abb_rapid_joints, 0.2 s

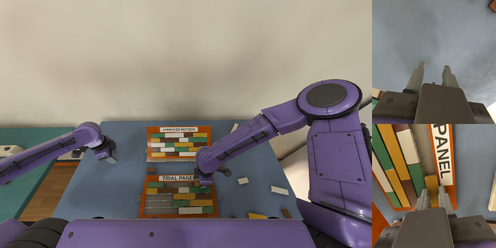R joints 115 18 43 130 -70 -52 18, 272 -79 29, -15 0 -99, 99 2 -15, 22. L joints 138 87 25 124 -71 -88 -5, 383 365 72, 0 0 -100, -93 -37 0, 40. Torso joints 816. Base. Head 0 52. Camera 125 1 665, 62 0 -78, 0 -100 0
T_ROB_R: MoveAbsJ [114.7,18.3,43.1,130.3,-69.5,-51.8,18.2], vmax, fine, tool0;
T_ROB_R: g_MoveTo 22.0;
T_ROB_L: MoveAbsJ [138.2,86.7,24.6,123.9,-71.4,-88.5,-5.4], vmax, fine, tool0;
T_ROB_L: g_MoveTo 40.1;
Set_torso [816.0];
Set_base [0.0,0.0,0.0];
Set_head [0.0,51.7];

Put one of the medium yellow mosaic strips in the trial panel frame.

T_ROB_R: MoveAbsJ [114.9,18.2,42.9,130.5,-70.3,-51.6,18.8], vmax, fine, tool0;
T_ROB_R: g_MoveTo 40.0;
T_ROB_L: MoveAbsJ [138.1,86.4,24.6,123.8,-71.4,-88.3,-5.5], vmax, fine, tool0;
Set_base [-0.1,0.0,0.0];
